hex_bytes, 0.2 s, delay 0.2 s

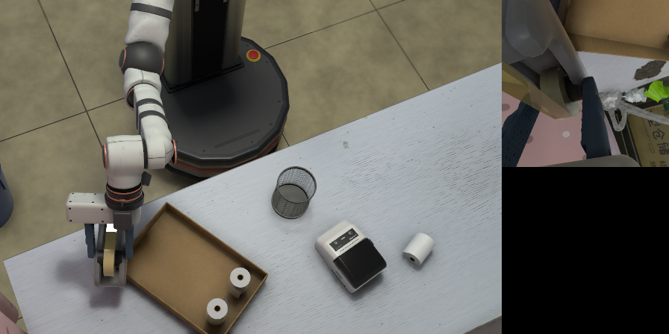R -119 1216 374, 0 82 -57, 100 0 1, 58. Camera 1325, 9 91 42, 100 -10 0

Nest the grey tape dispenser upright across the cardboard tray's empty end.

8298AE7DE8FA806972808
